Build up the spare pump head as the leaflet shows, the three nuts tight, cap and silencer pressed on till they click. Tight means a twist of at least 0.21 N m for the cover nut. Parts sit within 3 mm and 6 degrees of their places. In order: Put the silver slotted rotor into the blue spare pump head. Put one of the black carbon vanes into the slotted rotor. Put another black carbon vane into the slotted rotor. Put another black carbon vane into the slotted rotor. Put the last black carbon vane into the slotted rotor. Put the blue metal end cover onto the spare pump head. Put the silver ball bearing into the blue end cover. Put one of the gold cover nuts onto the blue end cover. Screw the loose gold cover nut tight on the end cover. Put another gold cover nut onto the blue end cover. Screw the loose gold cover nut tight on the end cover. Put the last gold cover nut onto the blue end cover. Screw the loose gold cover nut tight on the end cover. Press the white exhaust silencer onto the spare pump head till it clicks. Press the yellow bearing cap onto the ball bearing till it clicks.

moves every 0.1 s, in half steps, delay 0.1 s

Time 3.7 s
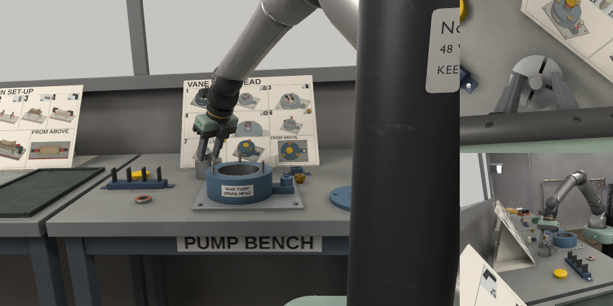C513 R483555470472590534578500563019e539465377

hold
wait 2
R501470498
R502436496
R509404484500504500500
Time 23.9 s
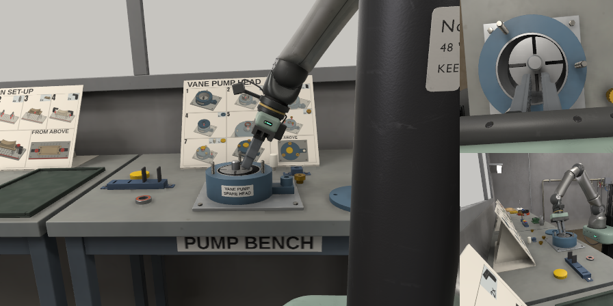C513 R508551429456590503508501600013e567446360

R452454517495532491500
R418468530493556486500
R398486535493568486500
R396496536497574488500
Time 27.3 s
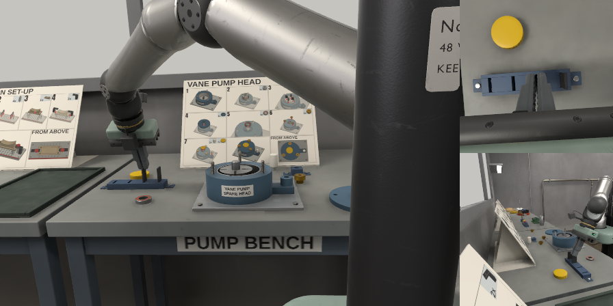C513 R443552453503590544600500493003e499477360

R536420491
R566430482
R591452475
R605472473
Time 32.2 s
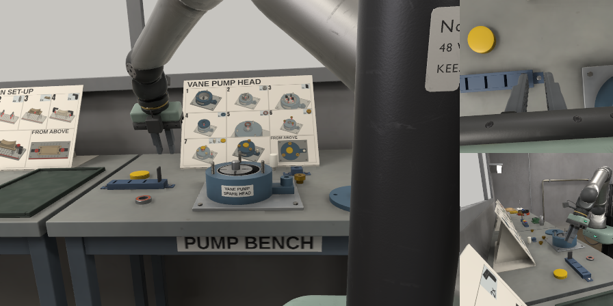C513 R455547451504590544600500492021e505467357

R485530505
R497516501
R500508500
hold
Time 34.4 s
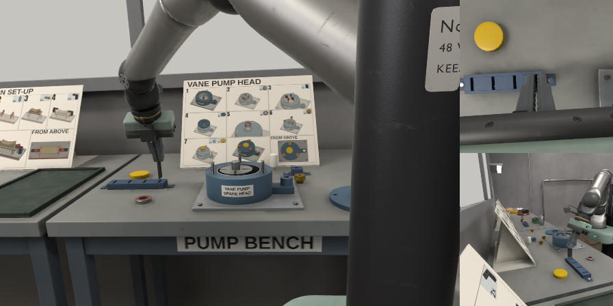C513 R456548450500591542600498504003e508465358

R575458462483420495500
R577464456486414498500
R580470455488412502500e616446499
R580472455493410506500
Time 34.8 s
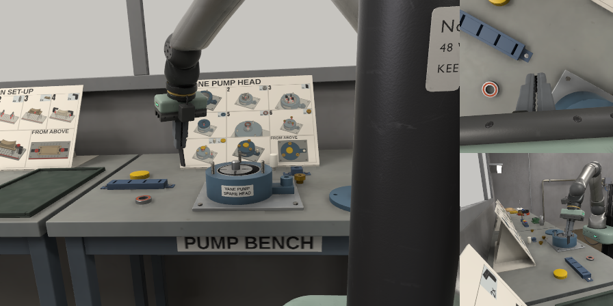C513 R473540441480595526578499562003e533450358

R579474457499410508500
R578478459503412512500
R570488462506422516500
R559500468506436516500
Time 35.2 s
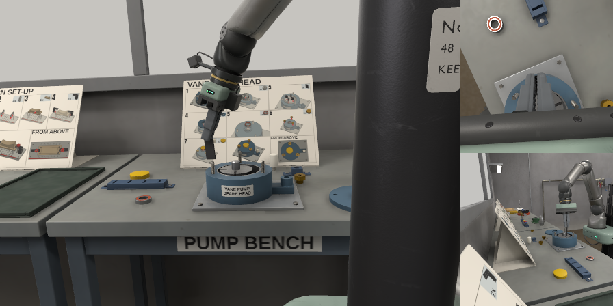C513 R490535432461592509525501597003e555444356

R535516480504462510500
R514526493501486503500
R501520498
hold
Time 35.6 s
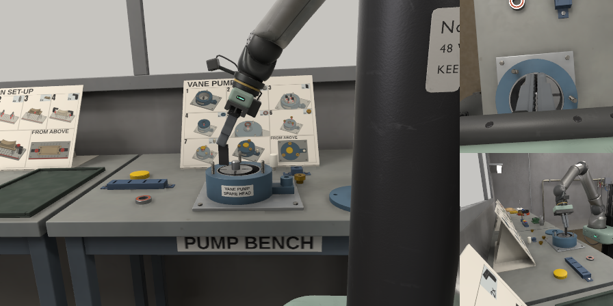C513 R494539430456590504508500600003e561445358

R500502500500500500500
hold
hold
R502506501
R502510501
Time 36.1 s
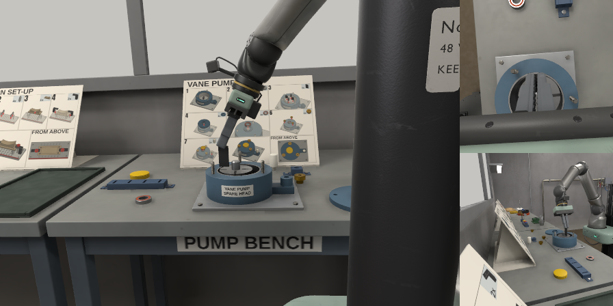C513 R494540430456590504508500600003e561445358

R502512501
R500510500
R500506500
hold
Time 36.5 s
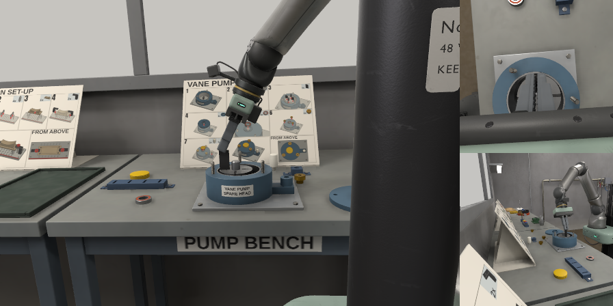C513 R494542430456590504508500600003e561446359

R500500500
hold
R500504500
R500522500
R500542500
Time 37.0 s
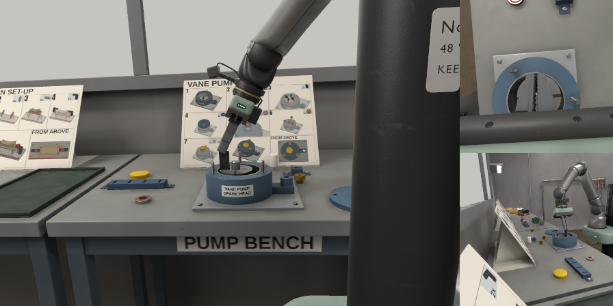C513 R494544430456590504508500600003e561447360

R499544502
R500536500
R500520500
hold
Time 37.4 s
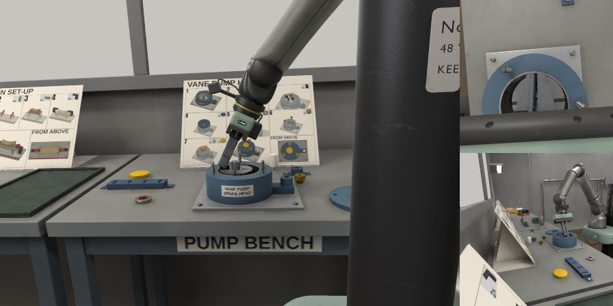C513 R494552430456590504508500600003e561449364

R500500500
hold
R500500500500500500510
hold
hold
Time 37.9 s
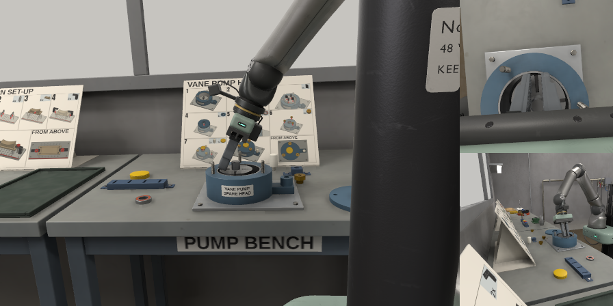C513 R494552430456590504508500600013e561449364

hold
hold
hold
R504470500500502500500
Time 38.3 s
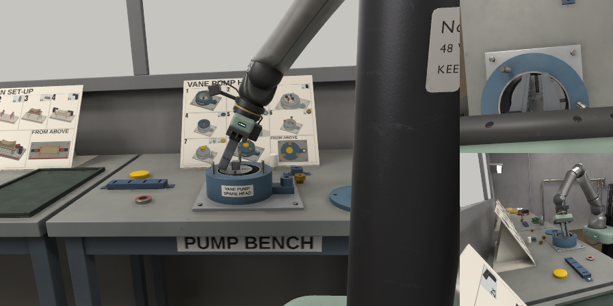C513 R494552430456590504508500600013e561449364

R517442496500506500500
R555444484499518497500
R594464477496530494540
R616486473496536494540
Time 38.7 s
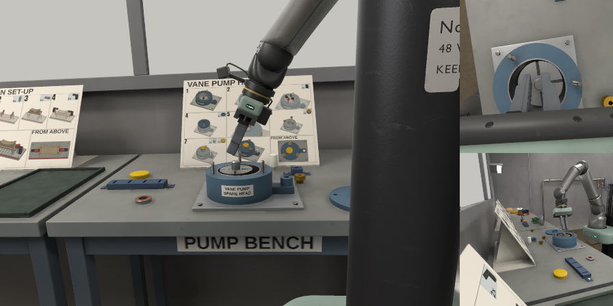C513 R506541427459591509521500598018e564442352

R621508471496538494540
R623518471498540495519
R621520471500540496500
R622520469499538497500
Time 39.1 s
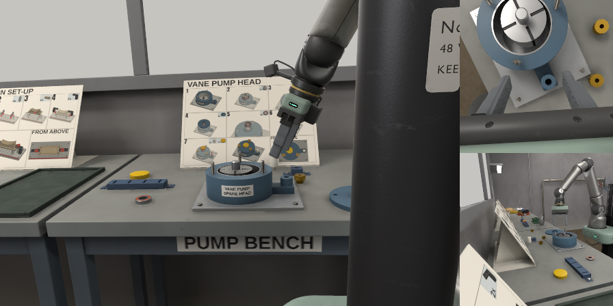C513 R533544421466592519550500587068e567436338

R621520471498538499500
R618522472501538498500
R611528473501536498500
R592540478500530500500
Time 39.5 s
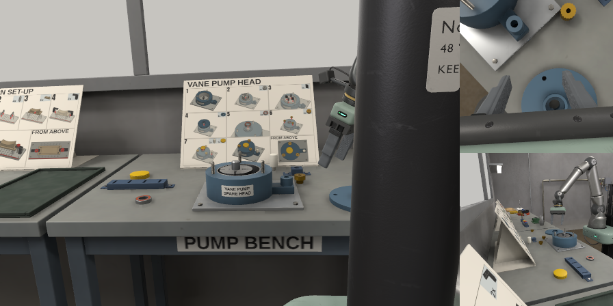C513 R559549414473592528572500569068e570434331

R570552484502522501500
R541550491500512500500
R512540497
R500522500501502498500
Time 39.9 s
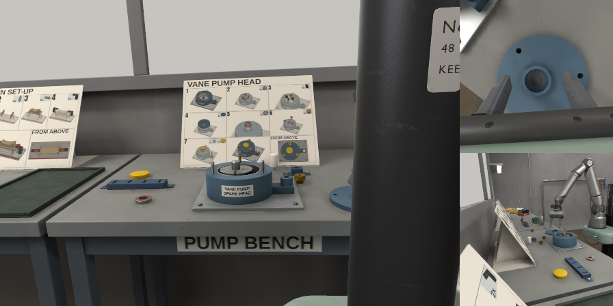C513 R569559412475592531579501561068e575436336

hold
hold
hold
R500512500
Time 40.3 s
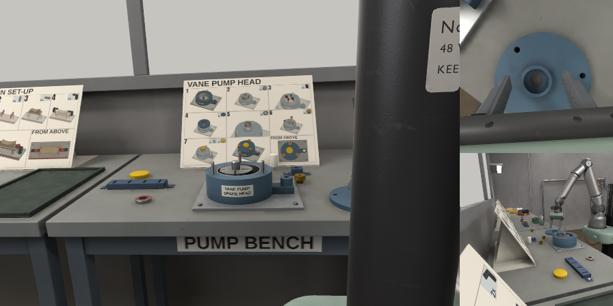C513 R569560412476592531580500560068e575436336

R500524500
R500524500
R498516499
R498510499
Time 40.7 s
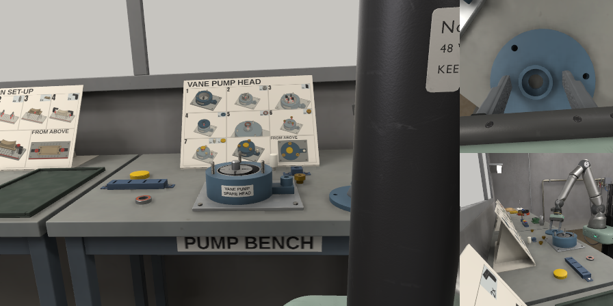C513 R568564412476592531580500560068e578438339

hold
hold
R500500500500500500460
R500500500500500500460
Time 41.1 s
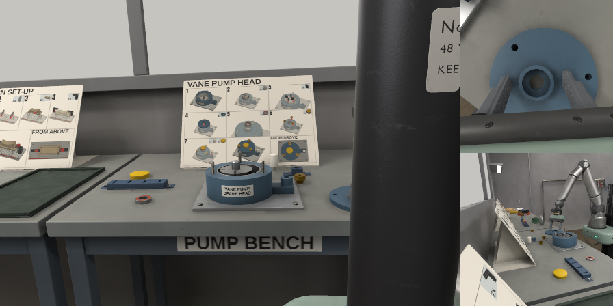C513 R568565412476592531580500561053e578438340

R500500500500500500460
R500500500500500500490
R500500500500500500490
R500500500500500500490
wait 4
R497466501500502500500
R490432502498506499500
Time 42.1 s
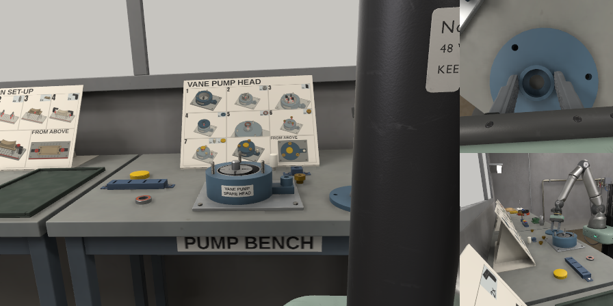C513 R568563412476592531580500560047e576437338

R466408509496518498500
R445406518494532500500
R428426522493540497500
R421452523494544498500
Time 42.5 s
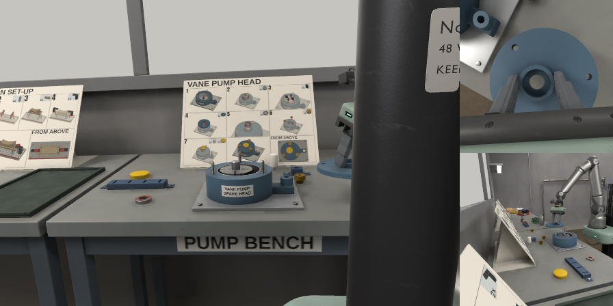C513 R557544415485594531591501542047e565433326

R416468525496548498500e467500501
R415474523496550498500e466504514
R407478526496554498500e464506524
R404480527501554498500
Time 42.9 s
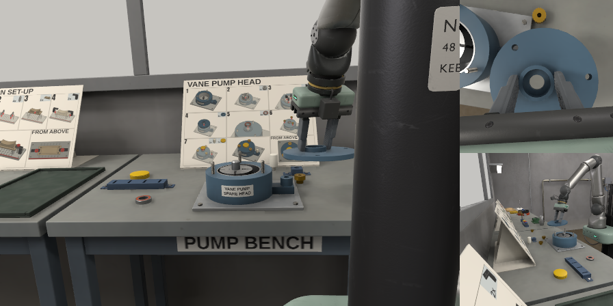C513 R539539420498595531600500506047e558434329

R402480526503558499500
R395478527505560498500
R394480531508562497500
R401488528510558498500
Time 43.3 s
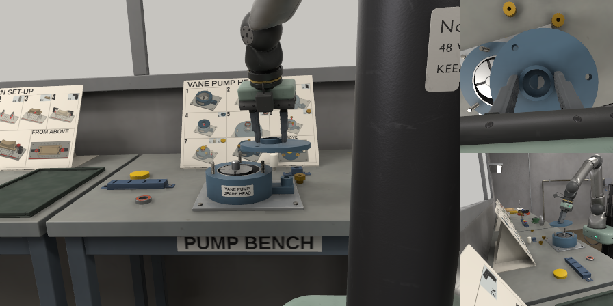C513 R517535427515594531592498461047e546437338

R410498523510550498500
R439512516507534499500
R473524508504516500500
R497522503
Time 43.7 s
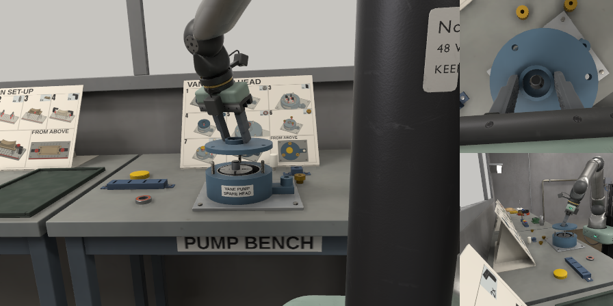C513 R503538430525592531578500438047e535443346

hold
hold
hold
hold
R501506498
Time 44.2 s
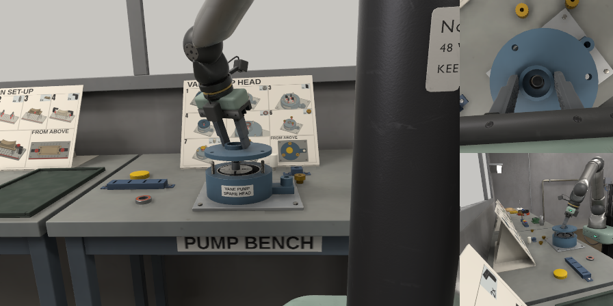C513 R503539430525592531579500438047e534443346

R501514498
R498516499
R499512497
hold
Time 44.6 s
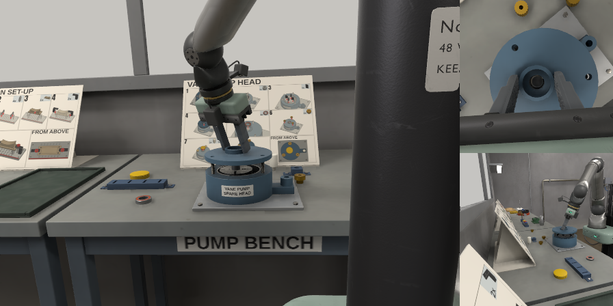C513 R503542430524592531578500438047e534444347

hold
hold
R500512500
R500526500
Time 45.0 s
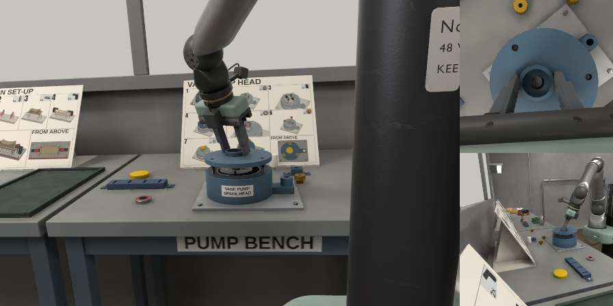C513 R503543430524592531579500438047e533445348

R500528500
R500518500
R501508498
hold
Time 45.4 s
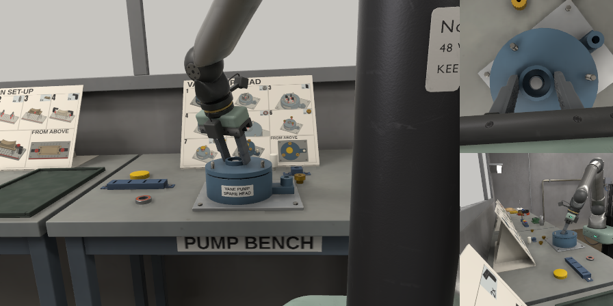C513 R503549430524592531579500438047e532446349

hold
R500498500
R500502500500500500513
hold
hold
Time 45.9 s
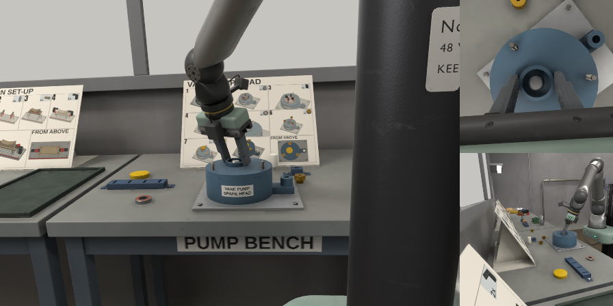C513 R503549430524592531579500438060e532446349

R500500500
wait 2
R489468500500506506500
R473440497503516514500
R438446493504538532500
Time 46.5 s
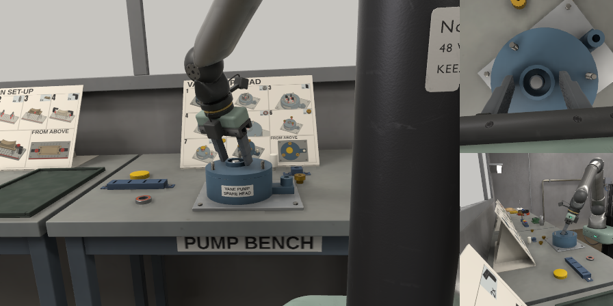C513 R501544430522593530576503435060e533444347

R404472492502560551494
R388496492497570558500
R385508491492572560500
R383516490489572558500
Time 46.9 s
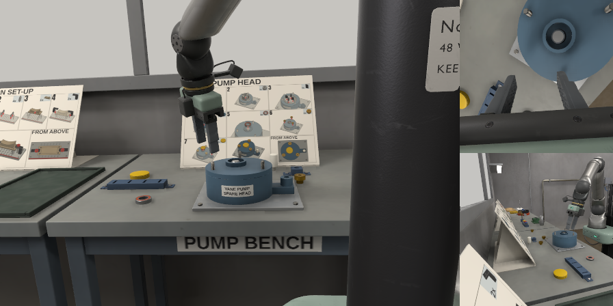C513 R481539428499597525535524409054e530446348

R385522489483572556500
R389534490479568554500
R401550493477560549500
R429566494481544535500
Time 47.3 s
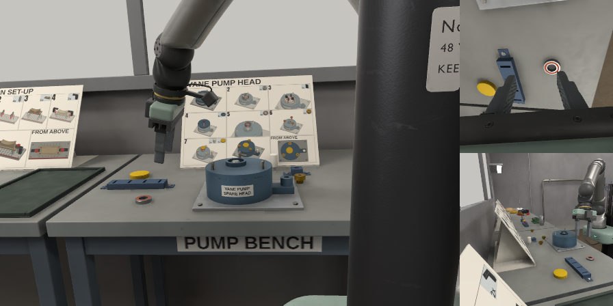C513 R456545426472594520475513404054e524451353

R456576497486526522500
R477566497493512512500
R494548500498504504500
R501524498
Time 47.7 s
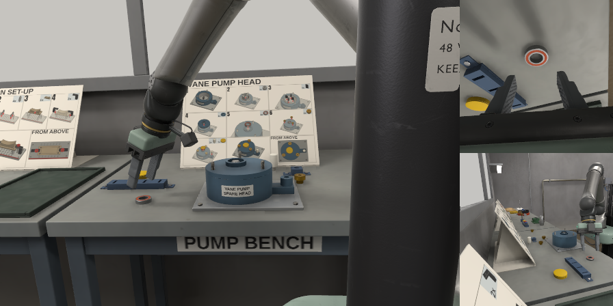C513 R447559426462591517457499409054e521457359

hold
hold
hold
R498512499
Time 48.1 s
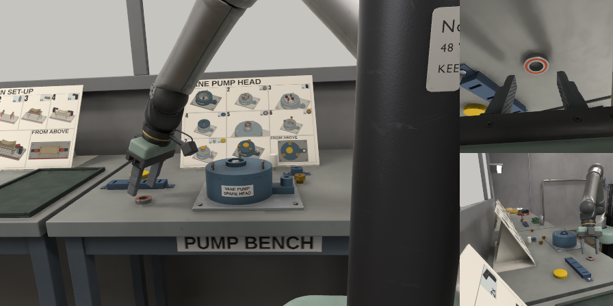C513 R448561425462591518458500409054e521457360

R498522499
R497524501
R499516502
R500510500
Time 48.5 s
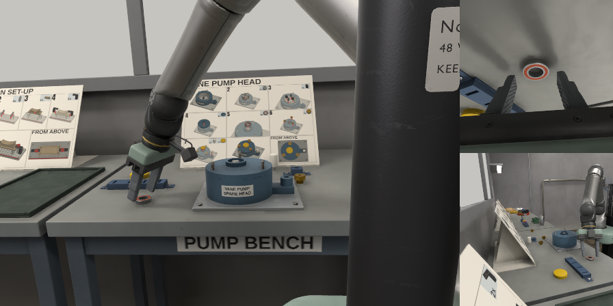C513 R447566425462591518458500409054e519459361

hold
R500502500
R500500500500500500460
R500500500500500500460
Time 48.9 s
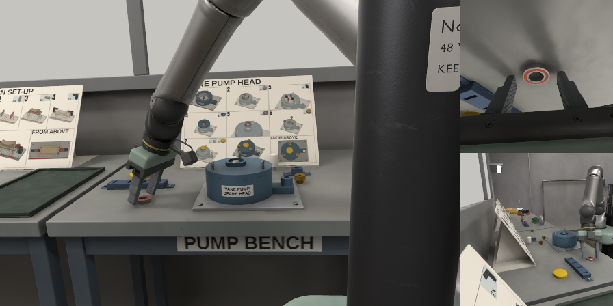C513 R447567425462591518458500409054e519460361

R500500500502500501460
R500500500500500500490
R500500500500500500490
R499500502500500500490
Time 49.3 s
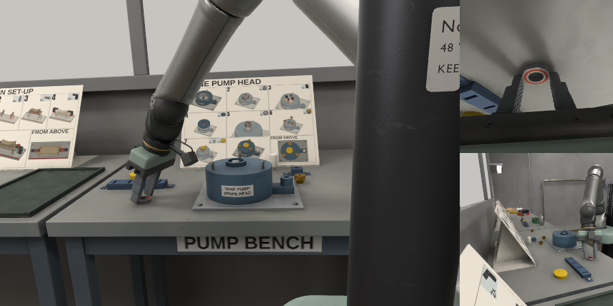C513 R447567425462591518457500409035e519460361

hold
hold
hold
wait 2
R503470499
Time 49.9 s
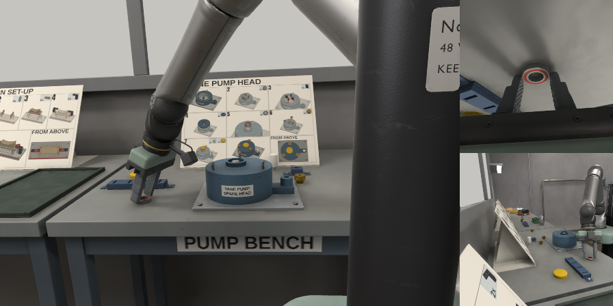C513 R447567425462591518458500409035e519460361

R511438500500502500500
R538420503500506500500
R565422506500512500500
R589434509500516500500
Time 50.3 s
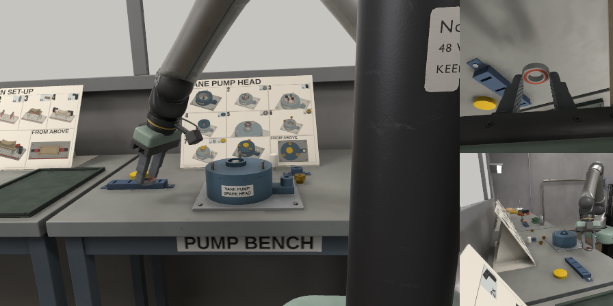C513 R455551426462590520453500412035e526451354

R603454509498516499500
R610468512498516499500
R610472512498518499500
R608476511501518498500
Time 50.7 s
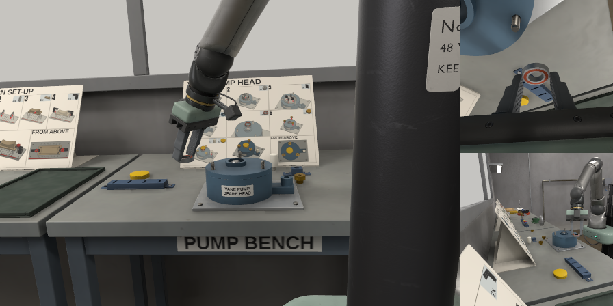C513 R479542428465591524442499419035e538443347

R605480509501518498500
R594490509500516500500
R577504508500512500500
R545520506500508500500
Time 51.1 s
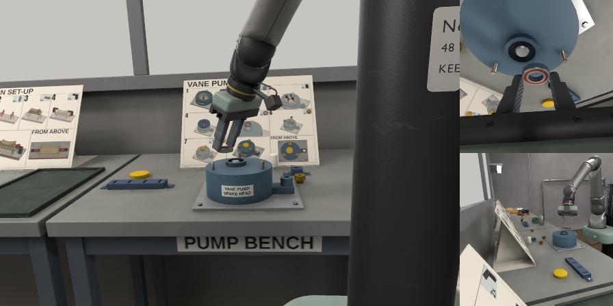C513 R499540430468590529433500426035e546439342

R514526502
R500520500
hold
hold
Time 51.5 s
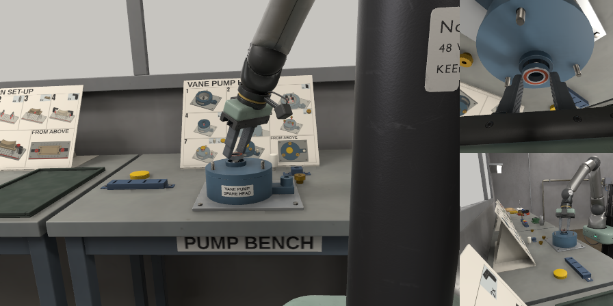C513 R501544430469590529432500427035e546439344

hold
R501508498e506502507
R501516498
R500512500
hold
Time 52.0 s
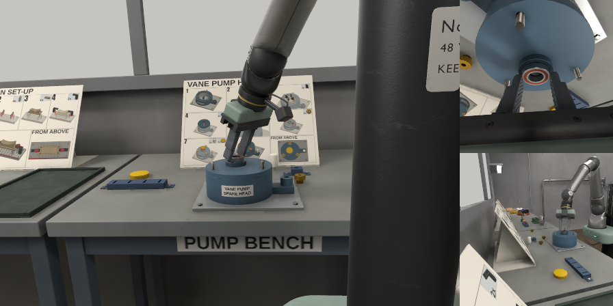C513 R501546430469590529432500427035e547440345

hold
R500502500
R500496500500500500500
hold
R500500500
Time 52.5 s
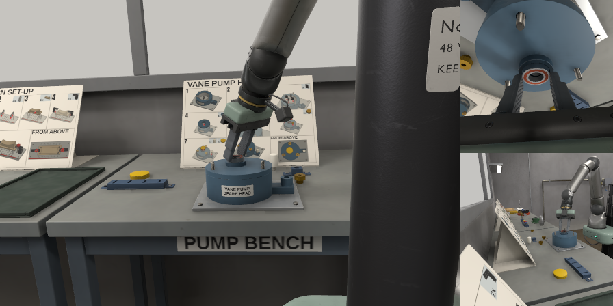C513 R501545430469590529432500427035e547440345

R500506500
R500508500
hold
hold
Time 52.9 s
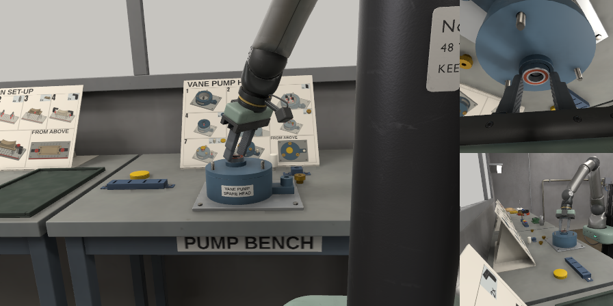C513 R501546430469590530432501427035e547440345

R501502498
R499498497500500500500
R498496499
R500498500
R500504500
